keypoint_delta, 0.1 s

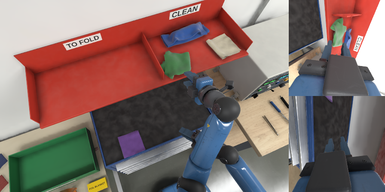R 175 851 217, -65 53 55, -40 -85 34, 24. L 163 594 369, -30 52 80, -6 -85 52, 32. Base. Camera 991, -2 90 44, 100 2 0

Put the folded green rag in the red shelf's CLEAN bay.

R500500500 L495491508511507500499503495 B500500500
